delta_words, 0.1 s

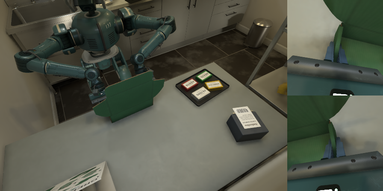R -221 694 486, 26 82 -51, -89 0 -45, 9. L -8 700 596, 25 82 -51, -89 -1 -46, 9. Base. Camera 1542, -4 76 65, 100 5 0

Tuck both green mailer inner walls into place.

R left 1 down 4 tipaway 1 close 9 L left 2 up 1 near 1 tipaway 0 close 9 B500500500
